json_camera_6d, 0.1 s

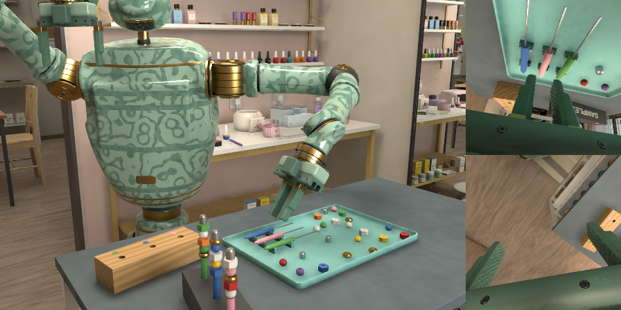R -355 -210 991, 1 97 23, 100 1 -9, 110. L 100 123 952, -48 86 -15, 58 19 -79, 21. Base. Camera 410, -1 -97 -23
{"right": {"position": [-0.355, -0.210, 0.991], "rotation": [0.093, -0.234, 0.968, 0.996, 0.012, -0.093], "gripper": 0.110}, "left": {"position": [0.100, 0.123, 0.952], "rotation": [0.653, 0.474, 0.591, 0.582, 0.186, -0.792], "gripper": 0.021}, "base": [0.000, 0.000, 0.000]}

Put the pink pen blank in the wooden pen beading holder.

{"right": {"position": [-0.355, -0.210, 0.991], "rotation": [0.093, -0.234, 0.968, 0.996, 0.012, -0.093], "gripper": 0.110}, "left": {"position": [0.099, 0.127, 0.952], "rotation": [0.652, 0.474, 0.591, 0.582, 0.186, -0.791], "gripper": 0.021}, "base": [0.000, 0.000, 0.000]}
